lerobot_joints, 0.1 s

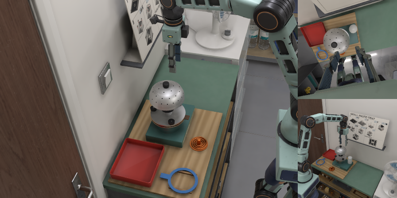R joints 0 19 -24 87 8 76 -20, 496 -158 1208, 0 0 -100, -9 -100 0, 58. Torso joints 436. Base. Camera 257 1007 2188, 21 -68 -70, -97 -22 -8
{"j1.pos": 0.0, "j2.pos": 19.2, "j3.pos": -24.5, "j4.pos": 86.6, "j5.pos": 8.2, "j6.pos": 75.7, "j7.pos": -20.1, "grip.pos": 42, "t1.pos": 436.2, "forward.pos": 0.0, "left.pos": 0.0, "turn_left.pos": 0.0}

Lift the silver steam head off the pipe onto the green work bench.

{"j1.pos": -3.0, "j2.pos": 21.5, "j3.pos": -23.0, "j4.pos": 83.4, "j5.pos": 8.8, "j6.pos": 76.5, "j7.pos": -14.7, "grip.pos": 37, "t1.pos": 436.2, "forward.pos": 0.0, "left.pos": 0.0, "turn_left.pos": 0.0}
